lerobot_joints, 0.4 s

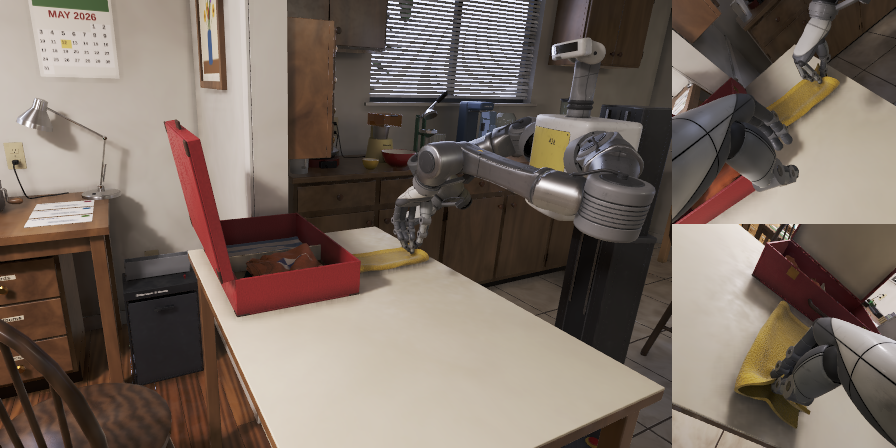R joints 58 40 -85 133 17 -82 86, 499 -6 34, 7 3 -100, 92 39 7, 0, tips 17 40 134, 25 54 136, 6 54 135, -11 52 132. L joints 48 75 -41 127 93 -64 -8, 542 248 158, -2 7 -100, -39 92 7, 30, tips 15 -27 134, 25 -74 135, 6 -74 135, -12 -74 132. Torso joints 652. Base. Camera 749 1310 522, -1 -95 -30, -100 0 3
{"right_j1.pos": 58.0, "right_j2.pos": 40.5, "right_j3.pos": -85.2, "right_j4.pos": 132.8, "right_j5.pos": 16.5, "right_j6.pos": -82.0, "right_j7.pos": 86.0, "right_grip.pos": 0, "right_thumb_x.pos": 16.7, "right_thumb_y.pos": 39.5, "right_thumb_z.pos": 134.4, "right_index_x.pos": 25.5, "right_index_y.pos": 54.1, "right_index_z.pos": 135.7, "right_middle_x.pos": 5.7, "right_middle_y.pos": 54.5, "right_middle_z.pos": 135.3, "right_ring_x.pos": -11.3, "right_ring_y.pos": 51.6, "right_ring_z.pos": 131.7, "left_j1.pos": 48.4, "left_j2.pos": 75.0, "left_j3.pos": -40.7, "left_j4.pos": 126.6, "left_j5.pos": 93.0, "left_j6.pos": -64.4, "left_j7.pos": -8.2, "left_grip.pos": 29, "left_thumb_x.pos": 14.8, "left_thumb_y.pos": -27.4, "left_thumb_z.pos": 134.0, "left_index_x.pos": 24.8, "left_index_y.pos": -73.9, "left_index_z.pos": 135.4, "left_middle_x.pos": 6.1, "left_middle_y.pos": -74.2, "left_middle_z.pos": 135.5, "left_ring_x.pos": -11.6, "left_ring_y.pos": -74.0, "left_ring_z.pos": 131.7, "t1.pos": 652.1, "forward.pos": 0.0, "left.pos": 0.0, "turn_left.pos": 0.0}

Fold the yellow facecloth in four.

{"right_j1.pos": 56.2, "right_j2.pos": 40.4, "right_j3.pos": -86.4, "right_j4.pos": 132.8, "right_j5.pos": 12.6, "right_j6.pos": -81.8, "right_j7.pos": 86.4, "right_grip.pos": 0, "right_thumb_x.pos": 20.7, "right_thumb_y.pos": 72.4, "right_thumb_z.pos": 119.4, "right_index_x.pos": 19.8, "right_index_y.pos": 34.0, "right_index_z.pos": 126.7, "right_middle_x.pos": 5.7, "right_middle_y.pos": 44.5, "right_middle_z.pos": 130.3, "right_ring_x.pos": -11.3, "right_ring_y.pos": 51.6, "right_ring_z.pos": 131.7, "left_j1.pos": 48.4, "left_j2.pos": 75.0, "left_j3.pos": -40.8, "left_j4.pos": 126.6, "left_j5.pos": 93.0, "left_j6.pos": -64.4, "left_j7.pos": -8.2, "left_grip.pos": 29, "left_thumb_x.pos": 15.0, "left_thumb_y.pos": -26.7, "left_thumb_z.pos": 134.3, "left_index_x.pos": 24.7, "left_index_y.pos": -73.7, "left_index_z.pos": 135.4, "left_middle_x.pos": 6.0, "left_middle_y.pos": -75.0, "left_middle_z.pos": 135.3, "left_ring_x.pos": -11.6, "left_ring_y.pos": -73.7, "left_ring_z.pos": 131.6, "t1.pos": 652.2, "forward.pos": 0.1, "left.pos": 0.1, "turn_left.pos": 0.0}
